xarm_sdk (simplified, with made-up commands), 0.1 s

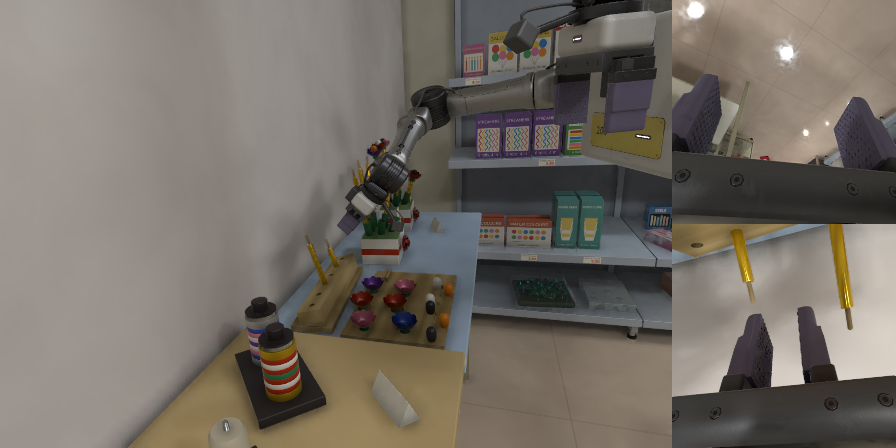R 636 -197 194, 63 -22 -75, 37 93 3, 24. L 342 327 466, 0 0 -100, 0 -100 0, 94. Base. Camera 644 832 525, 2 -95 -30, -100 1 -9
right.set_servo_cartesian([636.1, -197.1, 193.6, 177.5, 41.6, 156.8])
right.set_gripper_position(218)
left.set_servo_cartesian([342.1, 327.3, 466.3, -179.9, 0.0, 0.0])
left.set_gripper_position(850)
base.move(0.0, 0.0, 0.0)

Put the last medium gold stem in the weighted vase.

right.set_servo_cartesian([674.6, -161.0, 188.0, 179.0, 39.3, 158.7])
right.set_gripper_position(309)
left.set_servo_cartesian([341.9, 327.2, 466.2, -180.0, 0.0, 0.0])
base.move(-0.1, 0.1, 0.0)
